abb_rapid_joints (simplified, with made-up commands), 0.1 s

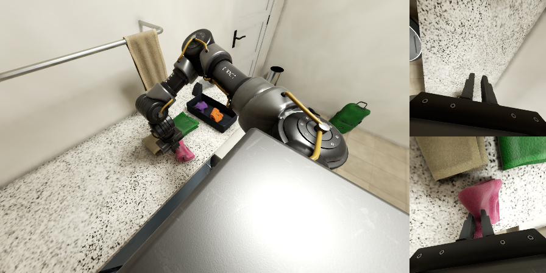R joints 96 25 -120 115 -70 -9 -1, 454 -229 332, 4 -13 -99, -3 -99 12, 15. L joints 124 58 -119 142 -62 -15 84, 457 295 517, 47 -17 -87, 88 11 46, 16. Torso joints 805. Base. Head -48 52. Camera 101 -55 906, 41 -46 -79, -74 -67 0
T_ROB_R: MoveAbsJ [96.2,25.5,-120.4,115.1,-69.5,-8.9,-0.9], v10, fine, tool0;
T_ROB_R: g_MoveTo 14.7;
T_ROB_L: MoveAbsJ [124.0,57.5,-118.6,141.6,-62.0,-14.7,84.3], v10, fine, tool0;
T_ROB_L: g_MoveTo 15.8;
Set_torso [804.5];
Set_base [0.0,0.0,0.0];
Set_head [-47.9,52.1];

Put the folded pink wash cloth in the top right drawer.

T_ROB_R: MoveAbsJ [99.8,29.2,-119.6,120.7,-70.7,-11.2,0.4], v300, fine, tool0;
T_ROB_R: g_MoveTo 9.2;
T_ROB_L: MoveAbsJ [124.0,57.5,-118.7,141.7,-62.0,-14.8,84.4], v10, fine, tool0;
Set_base [0.1,0.0,0.0];
Set_head [-47.7,52.1];
